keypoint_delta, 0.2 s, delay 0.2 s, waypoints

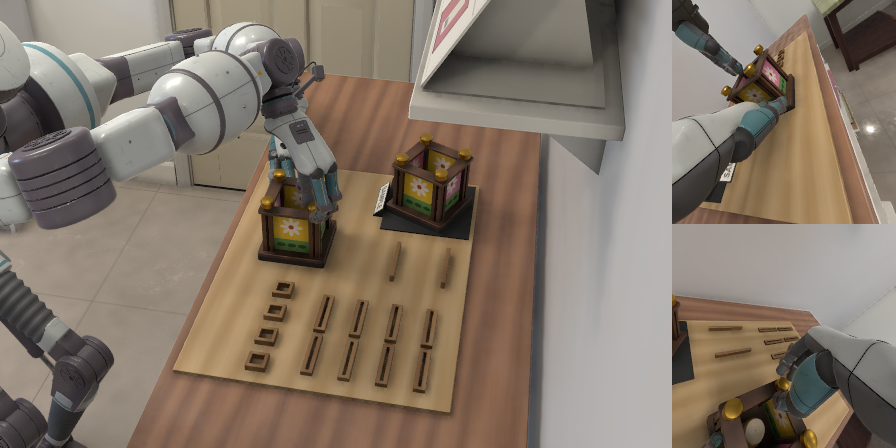R -36 973 1278, 2 100 -2, 49 -2 -87, 29, tips 21 33 153, 34 83 155, 9 82 154. L -74 1096 1508, 16 99 3, -19 1 98, 36, tips 73 -128 92, 37 -178 119, 7 -190 126. Base. Camera 1114, 0 62 78, 100 0 0

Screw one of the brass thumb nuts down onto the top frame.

R500500495472500477528501538t500500500i500501500m500500500 L500515496500500497500500507t500500500i501499498 B500500500
